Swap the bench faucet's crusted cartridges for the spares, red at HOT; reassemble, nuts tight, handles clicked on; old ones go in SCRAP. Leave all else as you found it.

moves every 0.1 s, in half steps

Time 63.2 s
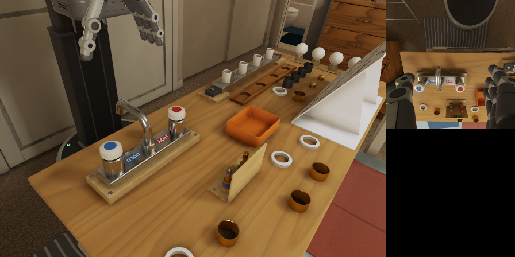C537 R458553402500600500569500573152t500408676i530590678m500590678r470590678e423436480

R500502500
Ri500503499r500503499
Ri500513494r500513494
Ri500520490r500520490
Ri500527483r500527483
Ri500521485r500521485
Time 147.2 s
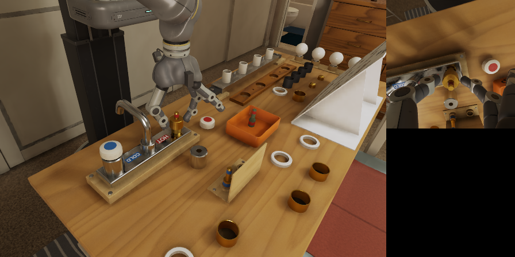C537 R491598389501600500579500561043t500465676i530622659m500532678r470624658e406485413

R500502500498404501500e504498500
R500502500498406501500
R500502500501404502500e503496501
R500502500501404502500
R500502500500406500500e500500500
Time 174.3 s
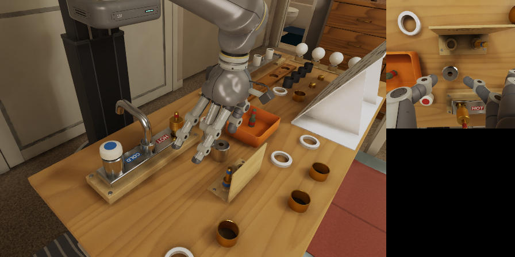C537 R521598375499600500429499430055t500459675i530622660m500538678r470624657e432499406

R502544499
R503550501t500503500i500503497m500496500
R500540500t500511500m500489500e500526496
R499524498t500503500i500502498m500496499r500499501
R499512498t500501500i500503497m500499500r500501500
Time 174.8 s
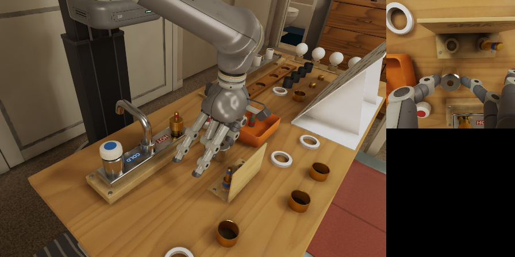C537 R521608374500600500429499430044t500465675i530621661m500532677r470624657e434505405

Rt500500501m500499500
Rt500505500i500502498m500491499r500497503
Rt500510498i500498501m500484496r500493506
Rt500501500i500505496m500500501r500501499
Rt500505499i500505496m500495499r500501499
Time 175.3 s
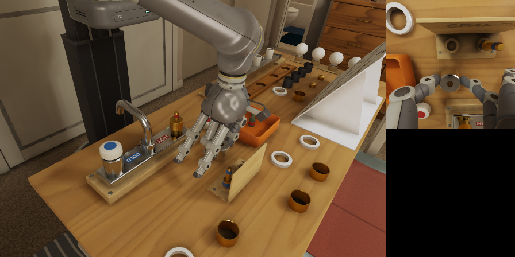C537 R521608374500600500429499430041t500466676i530618663m500530678r470622660e434505405

Rt500509498i500502498m500488497r500497502
Rt500512497i500495504m500483495r500492506
R500500500t500511497i500492506r500492506
R501490502t500512497i500492506m500482495r500492506
R499474503i500492506r500492505
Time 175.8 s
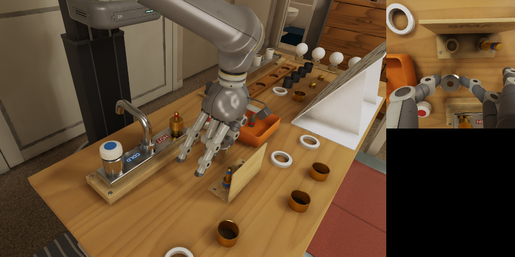C537 R521606375500600500429499430039t500467676i530612667m500529678r470612667e434505405

R491448504i500492505r500492505
R484430508r500492505
R469426515i500497502r500492505e457450512
R456432524i500495503r500492505
R455450522502494499500r500493503
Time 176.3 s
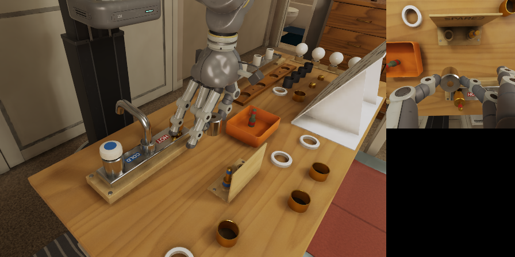C537 R513588378500600499430499429039t500467676i530604673m500529678r470600674e424492408

R464468517502482499500i500498501
R476482514501452502500i500499500r500497501
R482490509501424502500i500499500r500498501e486486507
R486492507501410502500i500498501e485492505
R486494507501406502500i500496502e487490506
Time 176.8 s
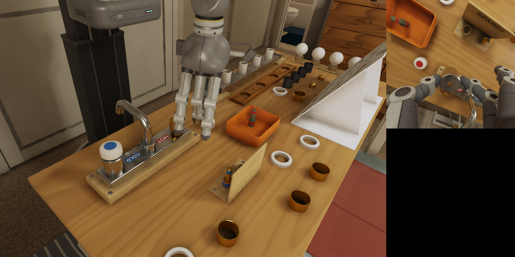C537 R507583381500600499484499401039t500467676i530601674m500529678r470595676e417486410

R486494507501406502500e487488506
R488494508501408502500e487488506
R487494506502408499500e487488506
R487496506502406499500i500498501e487490506
R487496506501406502500e490488507
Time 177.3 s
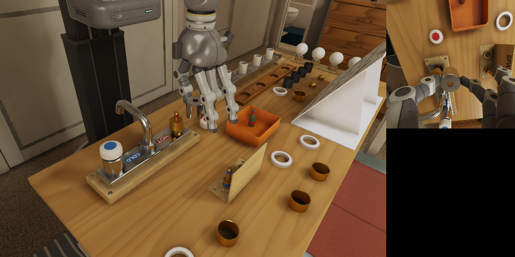C537 R503581383500600500568500427039t500467676i530597676m500529678r470595676e413484412

R487496506501406502500e490490507
R487496506500406500500e487492506
R487496506500406500500e487490506
R487496506500406500500e489490505
R489498505500406500500e489492505
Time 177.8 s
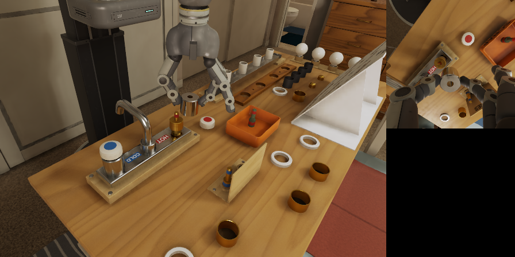C537 R500579385500600500600500501039t500467676i530596676m500529678r470595676e410482413

R487498506500404500500e490492507
R487498506500404500500e488492508
R487498506500406500500e487492506
R486498509500406500500e487492506
R486500509499404503500e487492506
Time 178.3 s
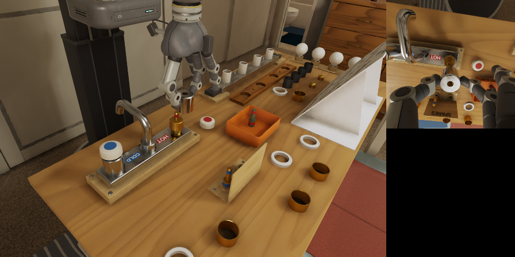C537 R496578387500600500551500586039t500467676i530596676m500529678r470595676e406480415

R484500508498404501500e487494506
R484502508500404500500e484494508
R484506508501408502500e486494507
R487510506501418502500e491498504
R491512504500434500500e492500502
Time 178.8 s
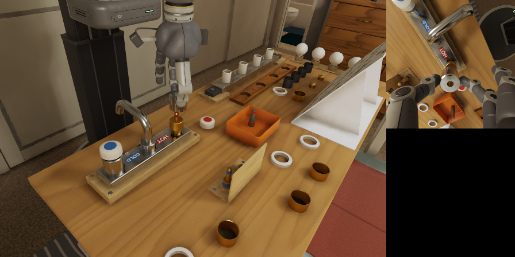C537 R492580389500600500469500595039t500467676i530596676m500529678r470595676e403479416

R495510503500462500500
R498504501500488500500
hold
hold
R499514498500500500500
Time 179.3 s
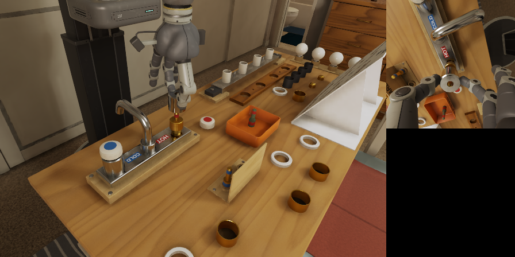C537 R492580389500600500458500591039t500467676i530596676m500529678r470595676e402479416

R499528498
R500538500
R500544500
R500542500e502524490
R500538500e500524491
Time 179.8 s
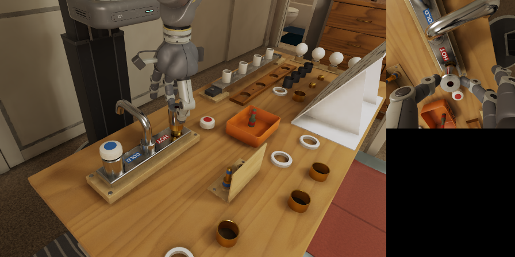C537 R491591389500600500458500591039t500467676i530596676m500529678r470595676e403485413

R500536500
R500534500
R500528500
R500522500
R500512500
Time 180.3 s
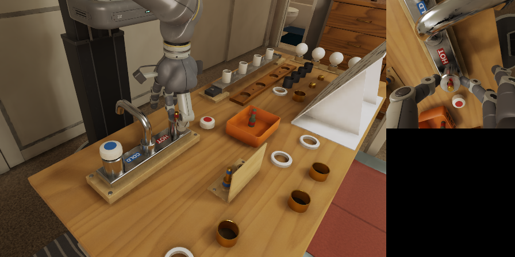C537 R491598389500600500458500591039t500467676i530596676m500529678r470595676e404489411

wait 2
Rt500509498m500486496
Rt500503499m500495499
Rt500499500m500501500
R500502500t500498500m500502500
R500490500t500497500m500503500
R501472502t500496500m500504500
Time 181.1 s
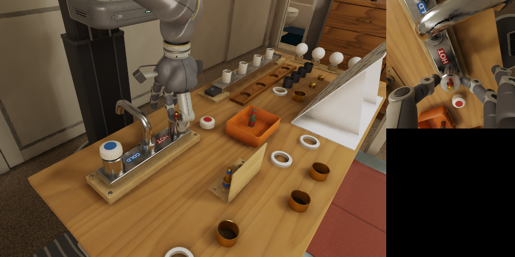C537 R491597389500600500458500591044t500465676i530596676m500532678r470595676e404488412

R501450502500510500500t500493500i500514492m500507500r500514492e490474512
R501440502500522500500t500495500i500517490r500517491e489470514
R507450505500530500500i500516490r500517490e500470513
R519468515500536500500i500515489r500515490e508480507
R538490533500550500500i500512491r500513490e525494497
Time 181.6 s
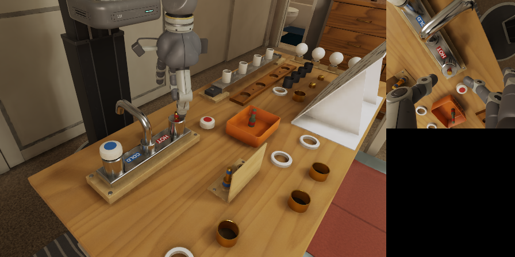C537 R493584391500600500479501598056t500459676i530615665m500539678r470615665e404482414

R554506547500564500500i500509493e537504489
R560520551500570500500r500505496e548512484
R558528550500572500500e548516484
R553534545502568499500i500501499r500501499e548522484
R546540540502558499500e544524485
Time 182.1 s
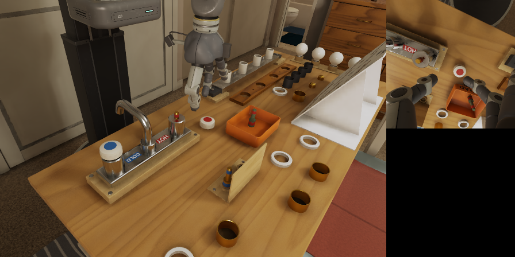C537 R509589404500600500543500590056t500459676i530624657m500539678r470624657e417486410

R538542533500548500500e538528486
R523536520499530498500
R509524509499516498500
R501512502
hold
